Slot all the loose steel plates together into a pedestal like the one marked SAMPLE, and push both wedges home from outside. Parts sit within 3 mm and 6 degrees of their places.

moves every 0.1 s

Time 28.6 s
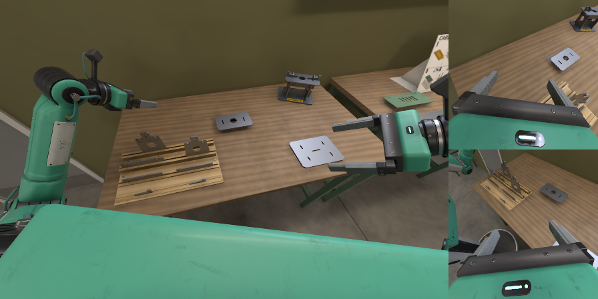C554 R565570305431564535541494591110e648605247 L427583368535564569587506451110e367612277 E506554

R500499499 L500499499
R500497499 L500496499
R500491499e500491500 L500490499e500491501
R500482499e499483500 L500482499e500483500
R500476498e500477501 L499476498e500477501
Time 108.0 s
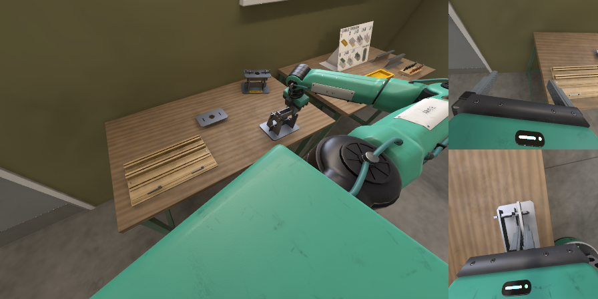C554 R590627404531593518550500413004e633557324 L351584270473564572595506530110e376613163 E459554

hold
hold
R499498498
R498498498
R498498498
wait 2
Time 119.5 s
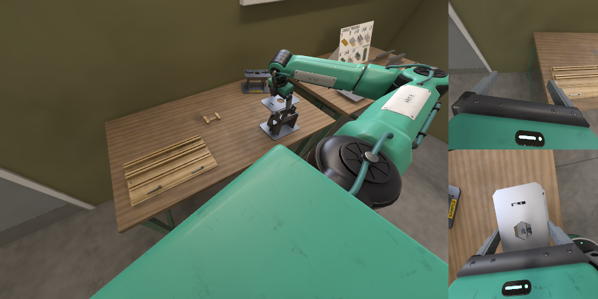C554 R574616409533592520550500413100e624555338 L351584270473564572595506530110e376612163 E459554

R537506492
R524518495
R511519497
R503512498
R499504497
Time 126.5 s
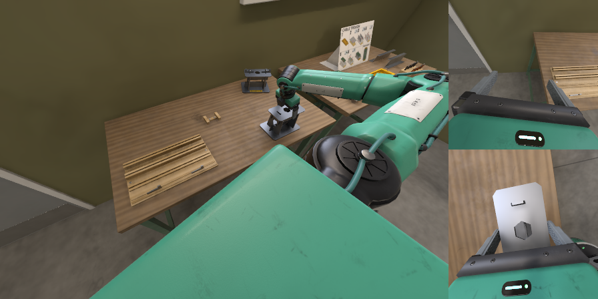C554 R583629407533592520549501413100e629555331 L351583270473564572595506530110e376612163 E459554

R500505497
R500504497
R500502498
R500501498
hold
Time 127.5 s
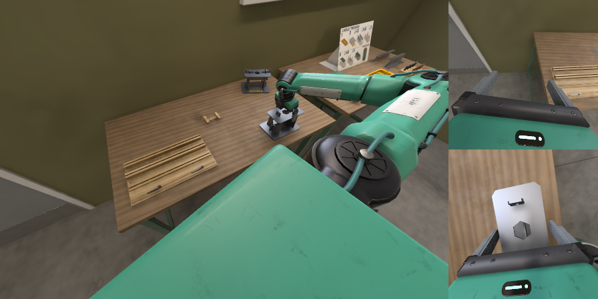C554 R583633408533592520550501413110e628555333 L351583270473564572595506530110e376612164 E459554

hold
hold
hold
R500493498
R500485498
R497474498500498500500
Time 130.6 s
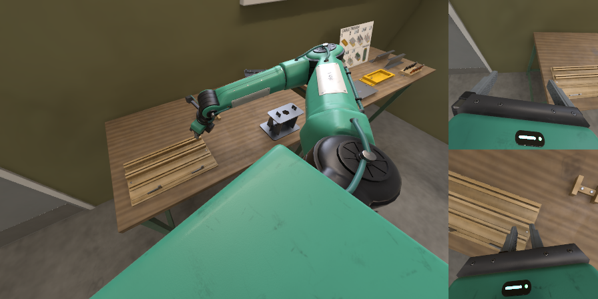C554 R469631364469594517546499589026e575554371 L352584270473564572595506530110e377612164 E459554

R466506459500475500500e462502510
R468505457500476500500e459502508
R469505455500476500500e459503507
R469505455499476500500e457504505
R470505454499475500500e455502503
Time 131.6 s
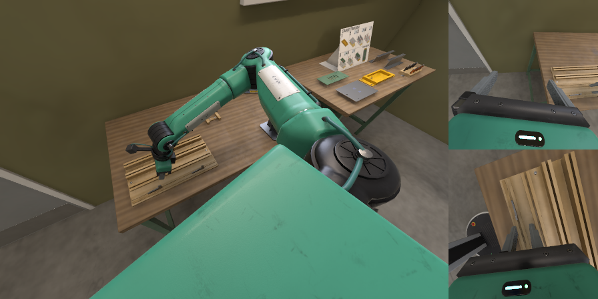C554 R437638318469594488461499592026e527558374 L352584270473564572595506530110e377612163 E459554

R490515482500490500500
R497512492
R500507498
hold
hold
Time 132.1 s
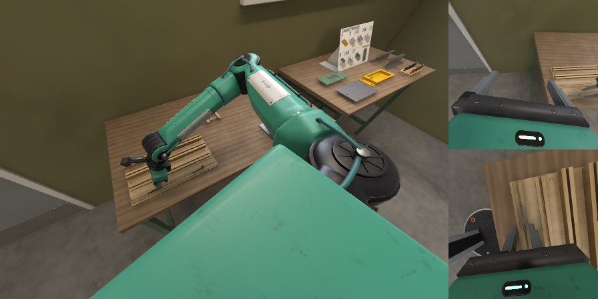C554 R432645311471594484450500587026e520561372 L352584270473564572595506530110e377612163 E459554

R502499500500499500500
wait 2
R501499500
hold
R502499500
R502500501
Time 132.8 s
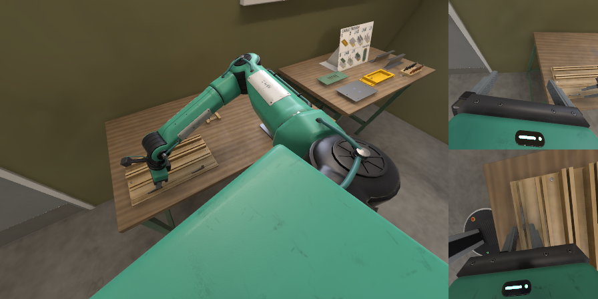C554 R433645311471594483449500586026e521561372 L352584270474564572595505530110e377612164 E459554

R502500501
hold
hold
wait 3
R500504499
R498509498499501500500
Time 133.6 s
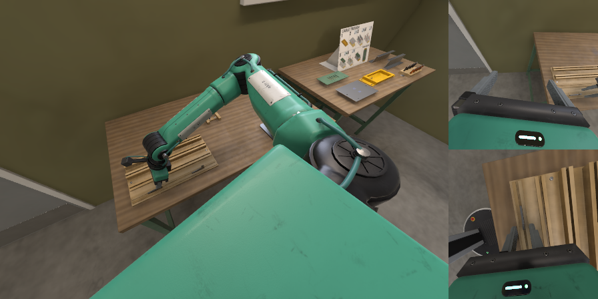C554 R433646312471594483449500586026e520562372 L352584270474564572595505530110e377612164 E459554

R499515498
R500518499500500500500
R501516499
R501510500
R502505500
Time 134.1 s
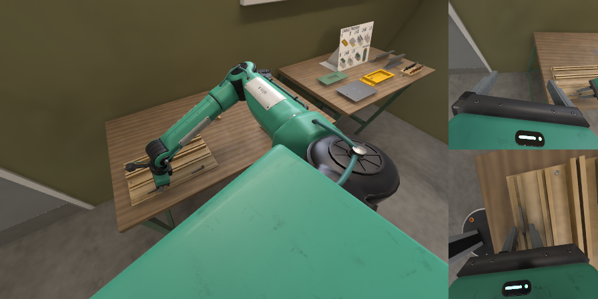C554 R432654311471594483450500587026e519567371 L352584270474564572595505530110e377612164 E459554

hold
hold
R501499500500500500474
hold
hold
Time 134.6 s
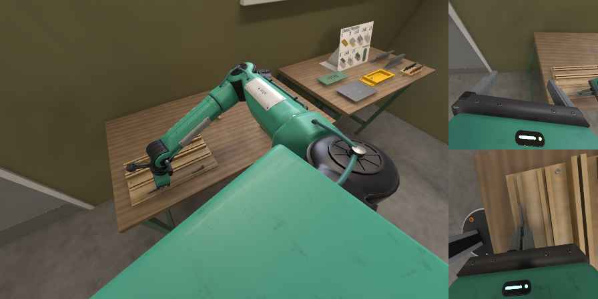C554 R432654311471594483450500587004e519567371 L352584270474564572595505530110e377612164 E459554

hold
hold
R501496499
R501491499
R501485500
R502482500e501486502
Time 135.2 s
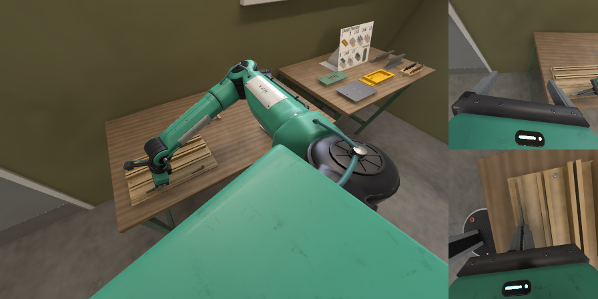C554 R432651311471594483450500587004e519566371 L352584270474564572595505530110e377612164 E459554

R502484500e500489501
R501489500e501494501
R501495500
hold
hold
hold
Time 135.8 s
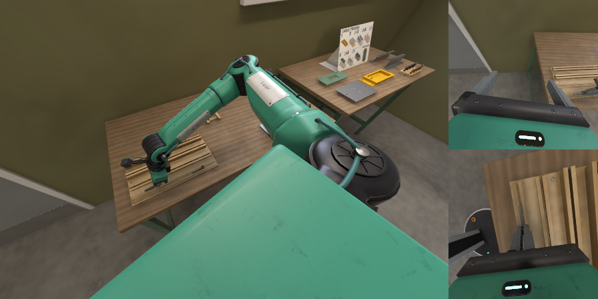C554 R432647311471594483450501587004e520562372 L352584270474564572595505530110e377612163 E459554

R505498504500503500500
R509496511500508500500
R515494520500514501500
R521493527500519500500
R524492532500522500500e534496506
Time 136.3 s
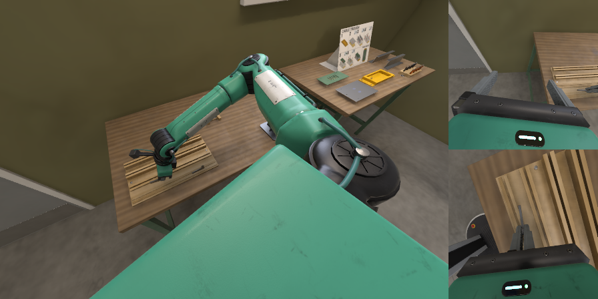C554 R438645319469594489468500595004e529562374 L352584270474564572595505530110e377613163 E459554

R525492534500524500500e535494505
R526492534500524500500
R526492534500524500500
R526492533500524500500
R527492533500524500500e532495499
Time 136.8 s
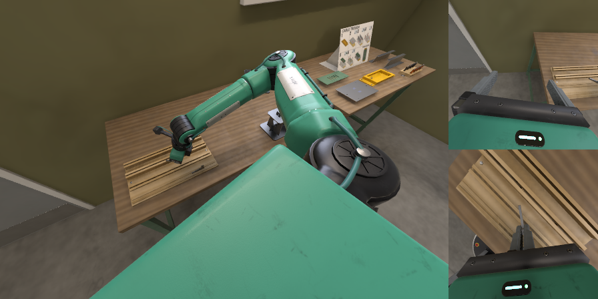C554 R451640338466594504513501599004e549560375 L352584270474564572595505530110e377612164 E459554

R528492532500524500500
R528492531500524500500
R529492529501524499500
R530492529501524499500
R531492528500524500500e527496494
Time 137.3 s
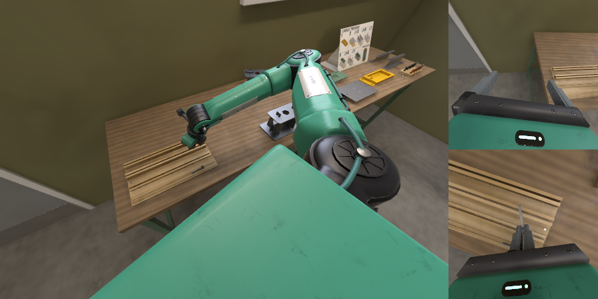C554 R466636355472594519556500583004e567559373 L352584270474564572595505530110e377612163 E459554

R532492526500524500500e528494494
R533491524500524500500e527495493
R534491524500525500500
R535492523500525500500
R535492521500524499500
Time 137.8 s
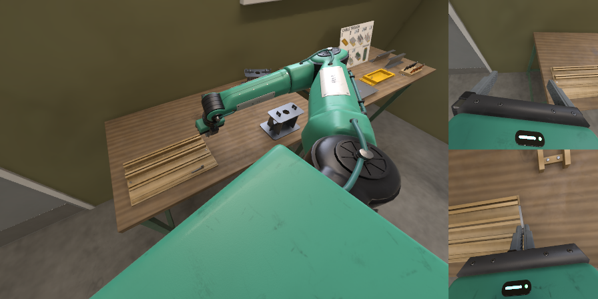C554 R484631369483594529587501549004e583556369 L352583270473564572595505530110e376612164 E459554

R536492519500524499500
R536491518500524500500e521495490
R538492517500524500500
R538492516501524500500
R539492514500524500500
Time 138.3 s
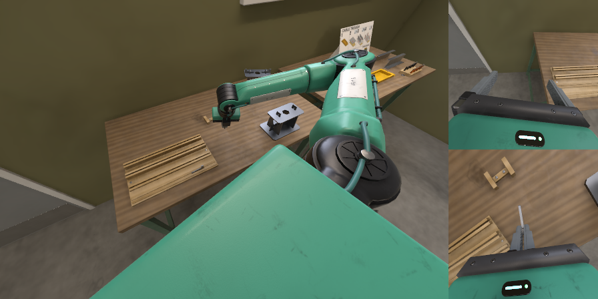C554 R501628379496594533600500510004e596555362 L352583270474564572595506530110e376612164 E459554

R540491513500524499500
R541492512500524499500
R541492510500524500500
R542492509500525500500
R543492508500524500500
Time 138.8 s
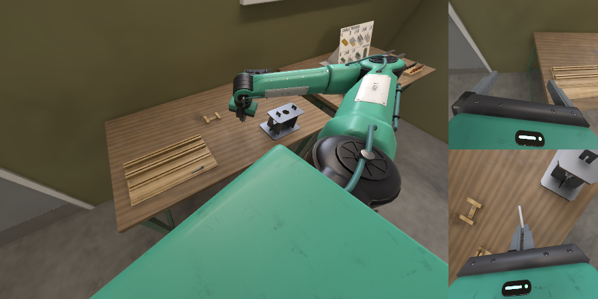C554 R525623386513594531592500460004e609555353 L352583270473564572595506530110e376612164 E459554

R542492507500524500500
R542492507500524499500
R543492507500524499500
R542494507500524500500
R538502506500522500500
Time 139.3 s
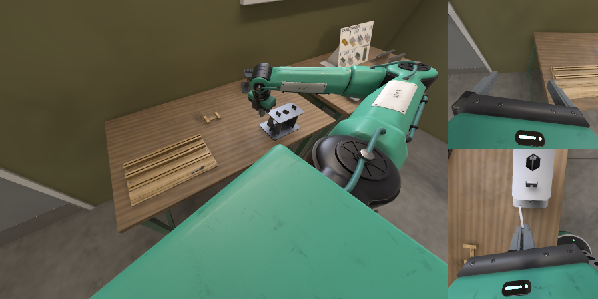C554 R546620391524594523568500427004e620554343 L351583270473564572595506530110e376612164 E459554

R532509504500518500500
R518512503500511499500
R506512501
R501507499
hold
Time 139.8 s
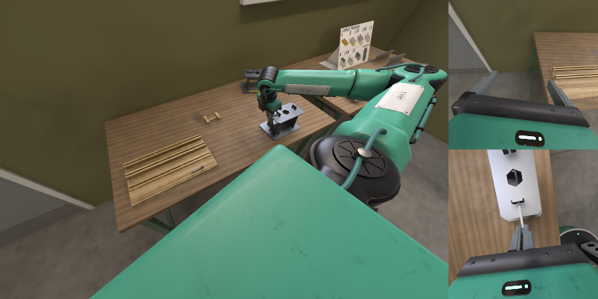C554 R557625393530594517550500413004e622554340 L351583270473564572595506530110e376612164 E459554

hold
hold
hold
hold
R499499499
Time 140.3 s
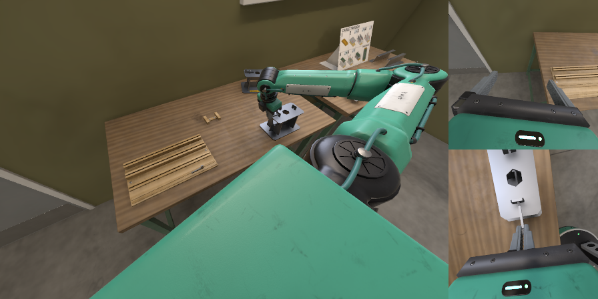C554 R557625393530594517550500413004e622554340 L351583270473564572595506530110e376612164 E459554

hold
R499499498
hold
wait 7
R501498499
hold
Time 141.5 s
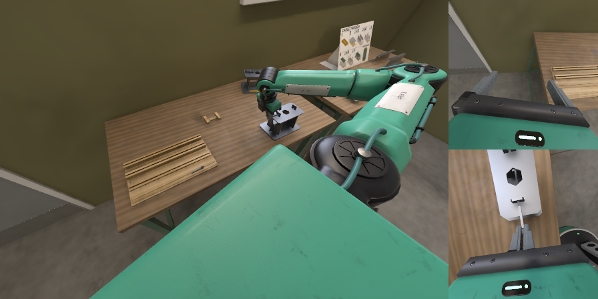C554 R557625393530594517550500413004e622554341 L351583270473564572595506530110e376612164 E459554

hold
hold
R502502500501501500500
R503504502501502500500
R504504503500503500500
R504502502500503500500
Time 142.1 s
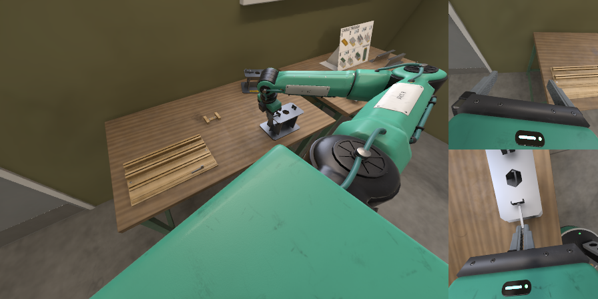C554 R558627394530594516548500412004e622555341 L351583270473564572595506530110e376612164 E459554

R504500501500502500500
R503499501500502500500
R502499501
R501499501
R501499501
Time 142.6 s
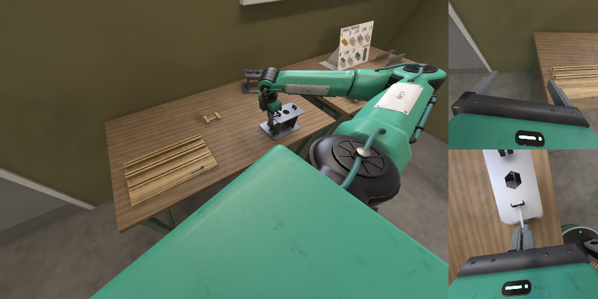C554 R559627395530594515545500411004e622554341 L351583270473564572595506530110e376612164 E459554

R501499502
R502499502
R503499501
R503499500501498500500
R504499499501497500500
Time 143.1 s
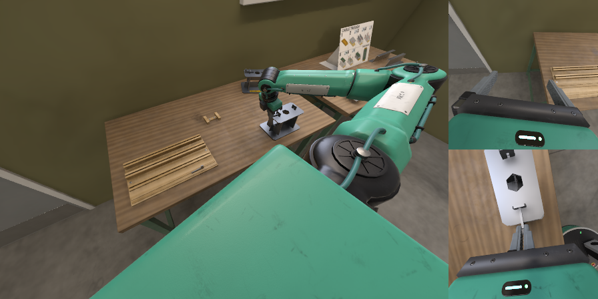C554 R560627396530594516546500411004e622554340 L351583270473564572595506530110e376612164 E459554

hold
R501499499500499500500
hold
hold
R503499500500499500500
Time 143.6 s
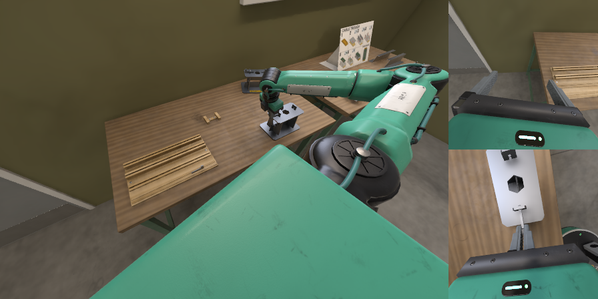C554 R561627396530594517548500412004e623554340 L351583270473564572595506530110e376612164 E459554

R507499501500498500500
R509499502500498500500
R509499502
R508499502
R508499502
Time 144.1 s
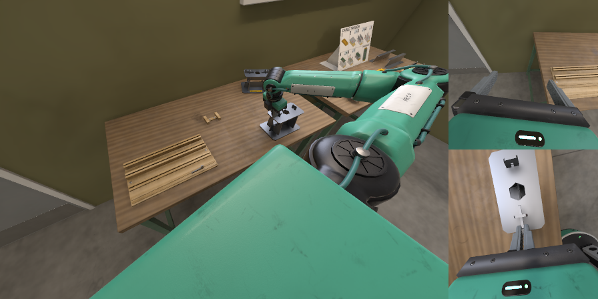C554 R565627398530594517550500413004e625554337 L351583270473564572595506530110e376612164 E459554

R507499502
R506499502
R505499501
R505499501
hold
hold
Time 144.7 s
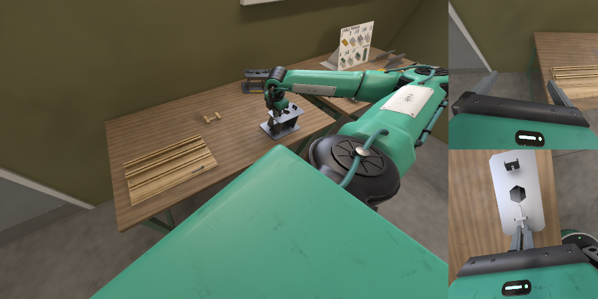C554 R567627399530594517550500413004e626554337 L352583270474564572595505530110e376612164 E459554

hold
R501499499
R498498497
R497498497
hold
hold
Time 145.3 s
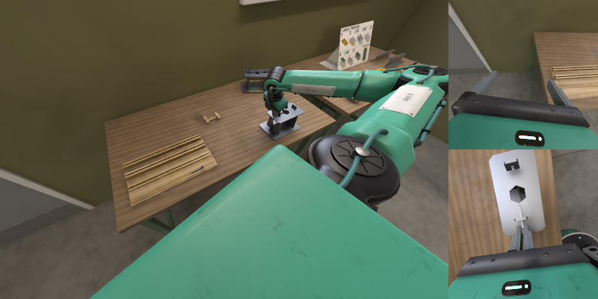C554 R566628398530594517550500413004e625554337 L351583270473564572595506530110e376612164 E459554

hold
hold
R499498498500500500518
hold
hold
hold
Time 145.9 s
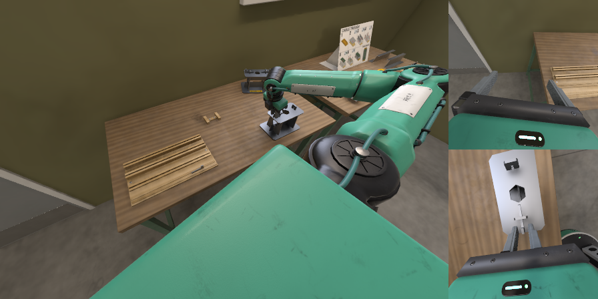C554 R565627398530594517550500413022e625554337 L351583270473564572595506530110e376612164 E459554

hold
hold
R501493499
R500486498500499501500
R495476498499496501500
R489471497498491500500
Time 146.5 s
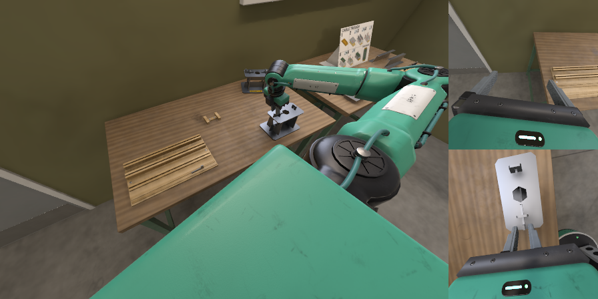C554 R564620398528594517554500416022e625554336 L351583270473564572595506530110e376612164 E459554

R480480497497484500500
R472493497496478501500
R468501497495476502500
R468504497494475502504
R469505496494475501500
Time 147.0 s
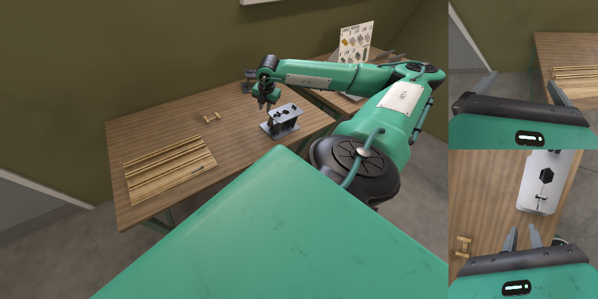C554 R548618396518597518584494446026e621554342 L351583270473564572595506530110e376612164 E459554

R469505496495476501500
R468506495495475502500
R469506493495475501500e486498515
R470505492495475501500e484496516 Le501498499
R470505491495475501500
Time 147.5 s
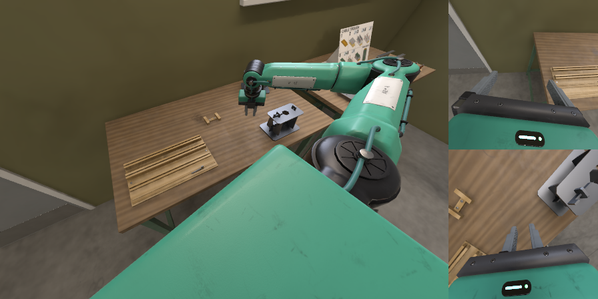C554 R531623393509599514599492491026e613554350 L351584270473564572595506530110e377612163 E459554

R471505490495476500500
R472506488495476499500
R472506487495475499500
R472506486495475499500
R473505484495475499500
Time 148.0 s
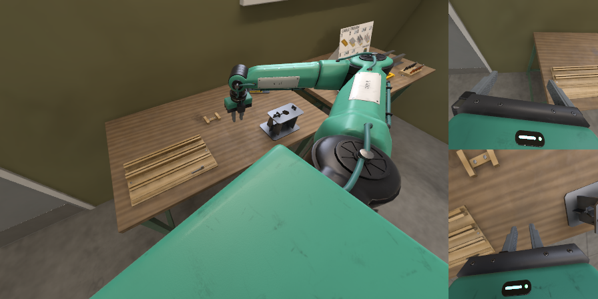C554 R515626387506600508592492538026e603555358 L352584270473564572595506530110e377612163 E459554

R474505483495475498500e477499516
R475505481496475498500e476498515
R475505480496475497500e474499515
R476506478496475497500e471500515
R477506476496476497500
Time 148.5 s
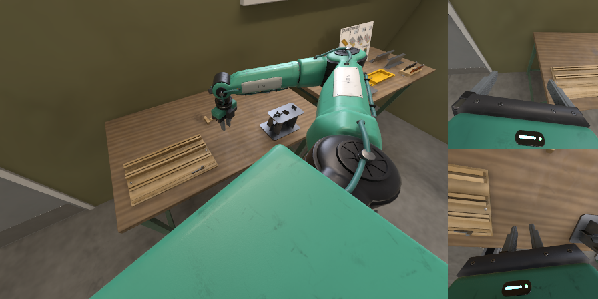C554 R502630376509600503564492577026e590554366 L352584270473564572595506530110e377612163 E459554

R477505475497476496500
R478505474497475495500
R479506472497475495500
R480506470498475495500
R480505469498475495500
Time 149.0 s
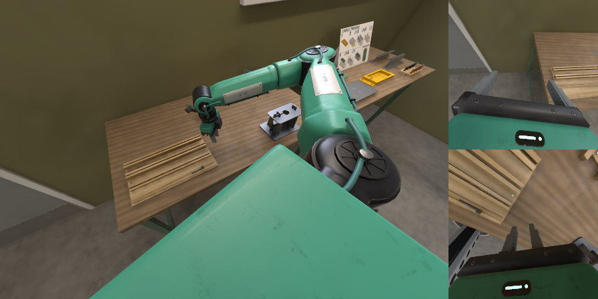C554 R490633361517598504521493598026e573556372 L352584270473564572595506530110e377612163 E459554

R481505468498476495500
R481506468499476495500e459499508
R481506469499475495500e456500506 Le498502503
R480505469499475494500
R480507469498476494500
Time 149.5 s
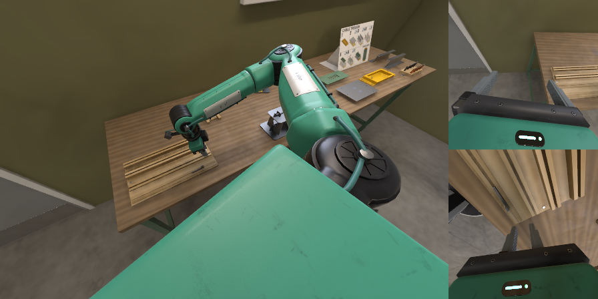C554 R479636344525596511473496596026e550556376 L352583270473564572595506530110e376612164 E459554

R482512471498478495500
R485516475499480496500
R490517483499487497500
R496514492499494499500
R500507498
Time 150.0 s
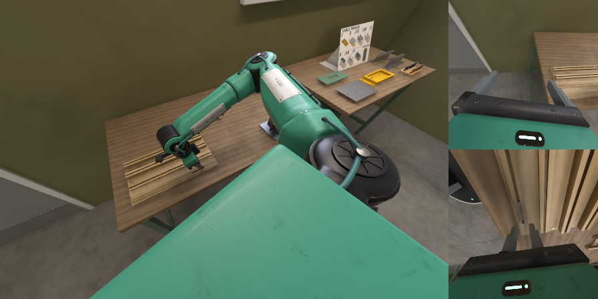C554 R473644335527595516450500586026e533561375 L352583270474564572595505530110e377612164 E459554

hold
hold
hold
hold
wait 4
R502500500
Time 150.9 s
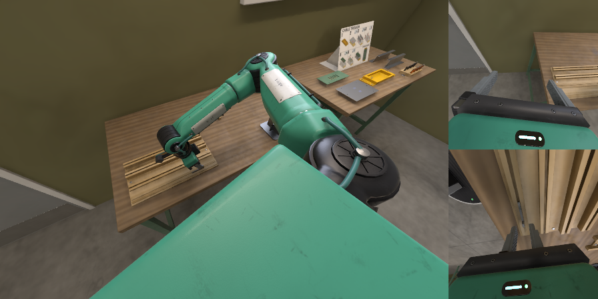C554 R473644335527595515450500587026e533561375 L352583270473564572595505530110e377612164 E459554

hold
hold
hold
R506503502
R511507504501500499500
R511516504
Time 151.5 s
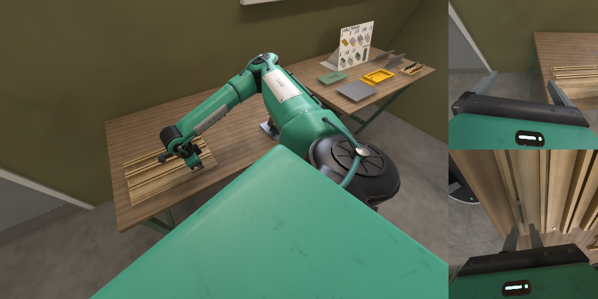C554 R475645336527595516450500587026e535562375 L352583270474564572595505530110e377612164 E459554

R508522503
R504520501
R501513500e496503499
R501506499e496500499
hold
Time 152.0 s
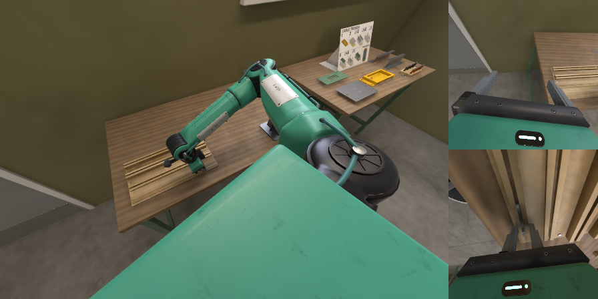C554 R477655337528595516450500587026e535566374 L352584270473564572595505530110e377612163 E459554

hold
R501499500500500500474
hold
hold
hold
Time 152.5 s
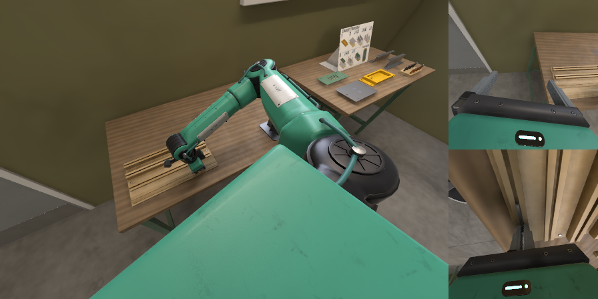C554 R477655337528595516450500587004e535566374 L352584270474564572595505530110e377612163 E459554

hold
R501496500
R501492500
R501486499
R501482499
R501484500
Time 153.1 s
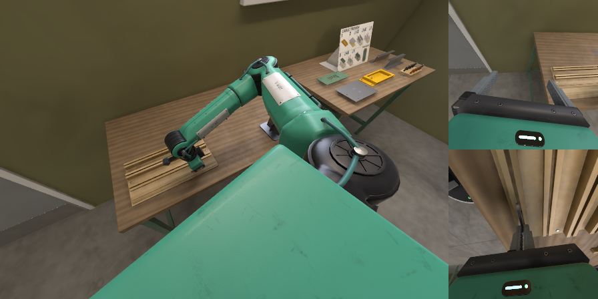C554 R477650336528595516450500587004e536564375 L352584270473564572595505530110e377612163 E459554

R501489500
R502495499
hold
R501499500
hold
R501498500
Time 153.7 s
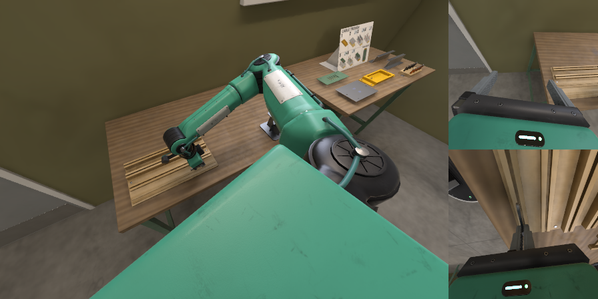C554 R477647337528595516450500587004e536562375 L352584270474564572595505530110e377612163 E459554

R502494500
R504488503
R512483511
R522481521
R530485530
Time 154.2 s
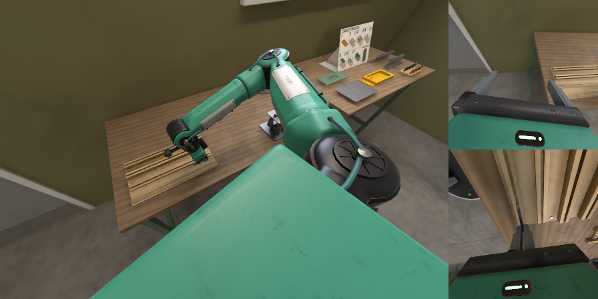C554 R482640342528595516450500587004e545558376 L352584270474564573595505530110e377612163 E459554

R535489536
R538491537e551489495
R537491538e550490493
R536491538501500500500e547494489
R537492537e546495487
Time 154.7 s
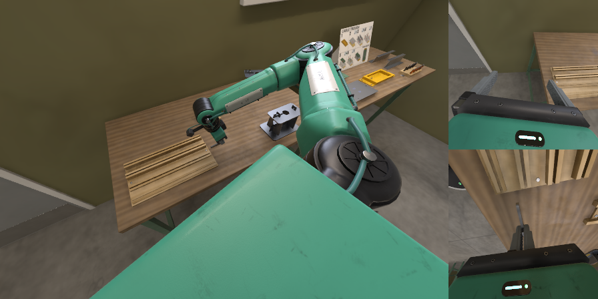C554 R501635362527595516450500587004e573553372 L352584270474564572595505530110e377612163 E459554

R538492537e545496485
R538491537e541496484
R539491536500500500500e539499482
R539491534e535499482
R541490533
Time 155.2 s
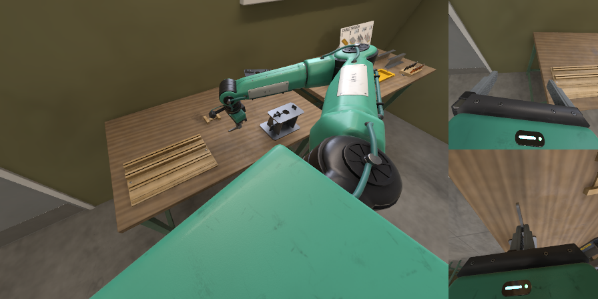C554 R521631383527595515450500587004e596551362 L352584270474564572595505530110e376612163 E459554

R542490532501500500500
R543491530
R543489528
R545489527
R546490525
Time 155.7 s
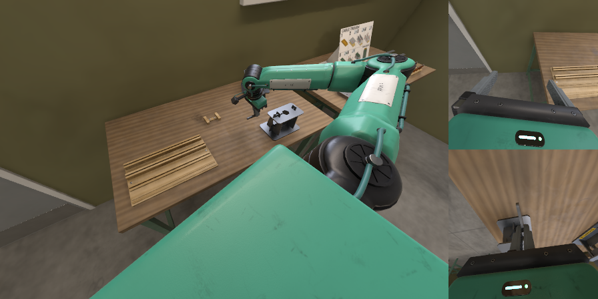C554 R545626400527595516450500587004e613554350 L352584270474564572595506530110e377613163 E459554

R546489523
R547489522
R548489521
R548489519
R548488516e513508481
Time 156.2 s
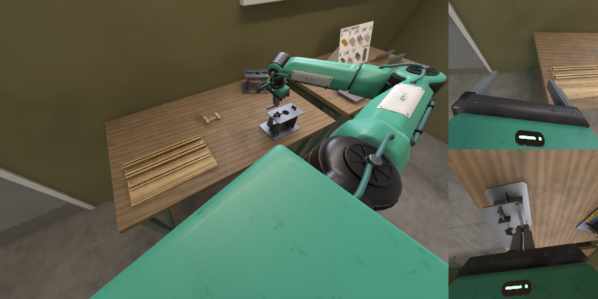C554 R570621412527595515450500587004e623555339 L351584270473564572595506530110e376612163 E459554

R550488515
R550489513
R551490512
R551495511
R549501510e506506489
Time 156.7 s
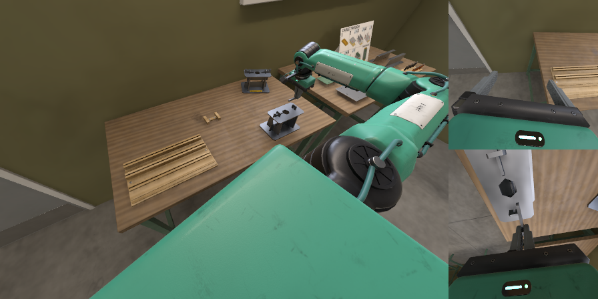C554 R598616421527595515450500587004e630558330 L351583270473564572595506530110e376612164 E459554

R537513508
R524524505
R512523502
R503514500
R500506498
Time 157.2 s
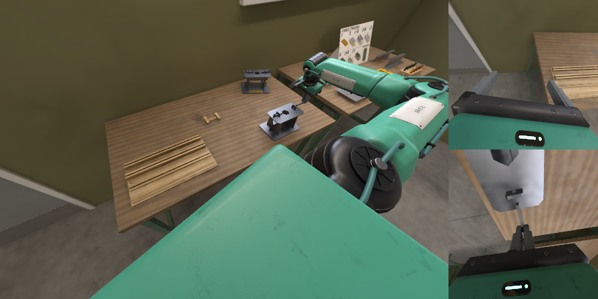C554 R610626424527595515450500587004e630559329 L351584270473564572595506530110e376613163 E459554

hold
R500499498500500501500
hold
hold
hold
hold
